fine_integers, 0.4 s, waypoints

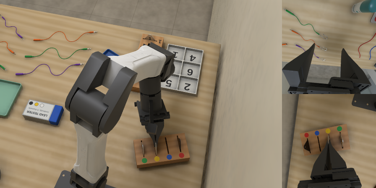R 233 -429 60, -44 -22 -87, -45 89 0, 1. L 397 296 113, -1 -2 -100, 0 100 -2, 75. Camera -87 -493 890, 47 16 -87, 32 -95 0
23290,-42939,5975,6160,-25645,1567,103,39676,29595,11295,-55,-31343,389,7500

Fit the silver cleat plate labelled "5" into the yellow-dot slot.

23250,-42969,4992,6153,-25646,1572,0,39674,29588,11293,-58,-31341,389,7500
